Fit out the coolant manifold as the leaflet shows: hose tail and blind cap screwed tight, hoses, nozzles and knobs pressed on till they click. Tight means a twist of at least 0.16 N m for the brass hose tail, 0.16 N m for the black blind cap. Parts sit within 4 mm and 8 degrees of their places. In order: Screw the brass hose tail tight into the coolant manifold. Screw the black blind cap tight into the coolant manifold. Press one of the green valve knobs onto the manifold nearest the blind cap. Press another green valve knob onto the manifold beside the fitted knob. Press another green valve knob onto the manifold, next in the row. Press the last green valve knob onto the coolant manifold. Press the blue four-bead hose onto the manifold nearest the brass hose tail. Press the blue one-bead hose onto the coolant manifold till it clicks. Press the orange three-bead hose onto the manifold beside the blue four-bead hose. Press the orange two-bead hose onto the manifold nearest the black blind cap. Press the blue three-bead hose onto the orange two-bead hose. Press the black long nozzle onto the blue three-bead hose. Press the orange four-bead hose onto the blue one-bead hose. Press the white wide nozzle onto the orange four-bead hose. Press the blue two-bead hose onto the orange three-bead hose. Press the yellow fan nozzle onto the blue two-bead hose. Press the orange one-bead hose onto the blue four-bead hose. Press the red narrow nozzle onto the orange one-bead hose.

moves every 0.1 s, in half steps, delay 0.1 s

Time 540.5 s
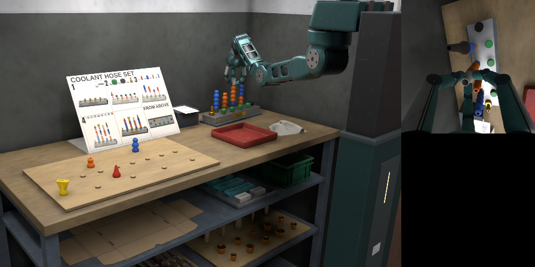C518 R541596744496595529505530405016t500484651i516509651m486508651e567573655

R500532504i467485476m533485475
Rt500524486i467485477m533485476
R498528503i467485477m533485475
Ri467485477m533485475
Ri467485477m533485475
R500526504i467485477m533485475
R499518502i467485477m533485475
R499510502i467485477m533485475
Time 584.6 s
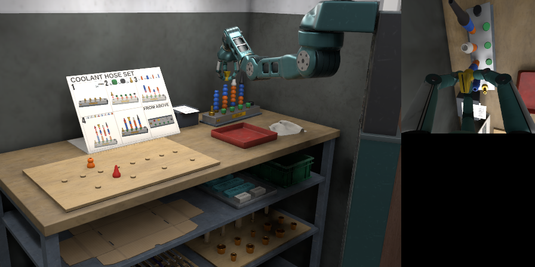C518 R530589734498596527509528404015t500484651i517510651m490506651e556565645

Rt502519489i465481472m531494480
R499504498502500499500t502519489m531494480
R495518496506496499500t502519489m531494480
R491530493508494498500t502519489m531494480
R492532495t502519489m531494480
R497524499t502519490i465481472m531494481
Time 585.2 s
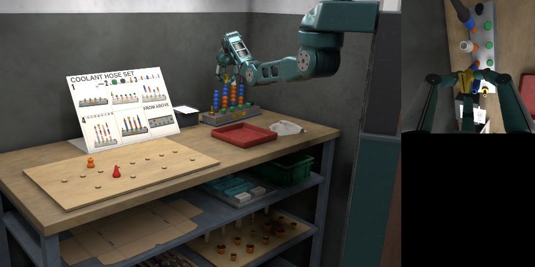C518 R529593733498595531511531406015t500484651i517510651m490506651e556570643

R500520500t502519490i465481472m531494481
R501518502t502519490i465481472m531494481
R500514500t502519490i465481472m531494481
R500512500499500498500t502519490i465481472m531494481
Rt502519490i465481472m531495481
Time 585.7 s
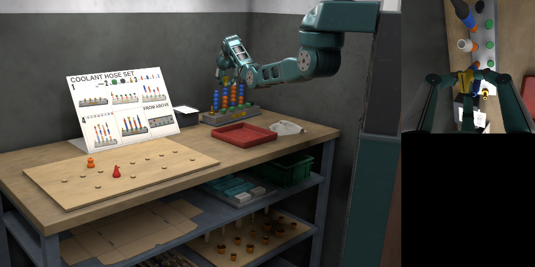C518 R529596733498595532512532406015t500484651i517510651m490506651e556573642

Rt502519490i465481472m531495481
R501514502t502519490i465481472m531495481
R499518503t502519490i465481472m531495481
R499522503t502519490i465481472m531495481
R499526503t502519490i465481472m531495481
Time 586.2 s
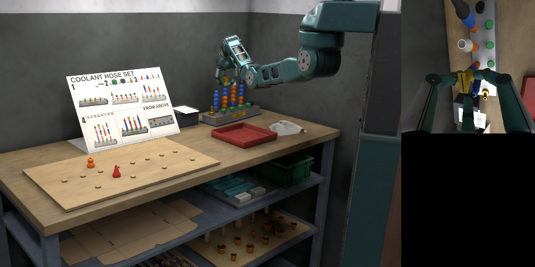C518 R529596733499595533512532406015t500483651i517510651m490506651e556573642

R498528504t502519490i465481472m531495481
R499530505t502519490i465481473m531495481
R499532505t502519490i465481473m531495481
Rt502519490i465481473m531495481
Rt502519490i465481473m531495481
